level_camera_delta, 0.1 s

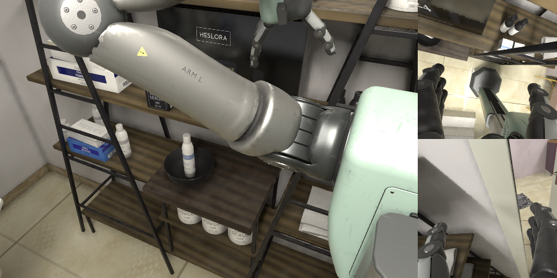R 910 370 527, 19 25 95, 93 26 -25, 126, tips 0 -75 145, 23 74 147, 0 74 147, -23 74 147. L 158 274 636, 25 94 23, 94 -18 -30, 126, tips 0 76 145, 23 -74 147, 0 -74 147, -23 -74 147. Camera 929, -2 62 79, 100 4 0

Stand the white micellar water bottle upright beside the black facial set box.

L500500500
